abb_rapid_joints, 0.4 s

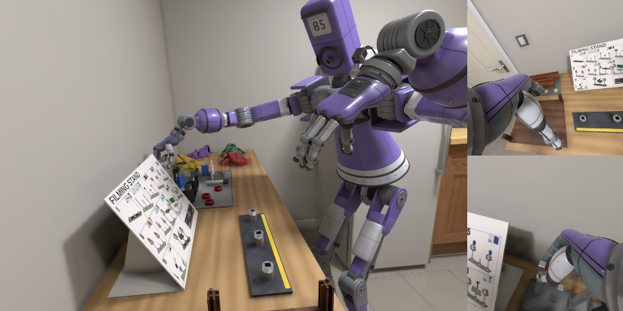R joints 94 46 -60 56 -110 50 -142, 709 -352 988, 17 39 -91, 91 -41 0, 14, tips 15 26 124, 15 67 126, 6 44 75, -10 40 66. L joints 99 73 -47 92 88 -80 22, 528 373 1161, 0 -26 -97, -100 0 0, 96, tips 15 12 123, 21 -106 124, 4 -106 125, -13 -107 122. Torso joints 450. Base. Camera 871 710 1283, -41 -88 -25, -90 44 -6
T_ROB_R: MoveAbsJ [93.7,45.8,-60.4,55.8,-110.0,50.4,-141.8], vmax, fine, tool0;
T_ROB_R: g_MoveTo 14.4;
T_ROB_R: Set_thumb [14.8,25.9,124.1];
T_ROB_R: Set_index [15.1,67.1,125.6];
T_ROB_R: Set_middle [6.1,43.6,74.6];
T_ROB_R: Set_ring [-9.8,40.2,66.2];
T_ROB_L: MoveAbsJ [98.9,72.6,-46.6,92.3,87.6,-79.7,22.3], vmax, fine, tool0;
T_ROB_L: g_MoveTo 96.0;
T_ROB_L: Set_thumb [15.1,12.0,123.1];
T_ROB_L: Set_index [21.1,-105.7,124.2];
T_ROB_L: Set_middle [4.0,-106.2,125.3];
T_ROB_L: Set_ring [-12.5,-106.9,121.5];
Set_torso [450.0];
Set_base [0.0,0.0,0.0];

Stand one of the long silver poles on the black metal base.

T_ROB_R: g_MoveTo 6.1;
T_ROB_R: Set_thumb [14.8,30.9,124.1];
T_ROB_R: Set_index [15.2,59.9,125.6];
T_ROB_R: Set_middle [6.1,43.5,74.6];
T_ROB_R: Set_ring [-10.1,40.2,65.7];
Set_base [0.0,0.1,0.0];
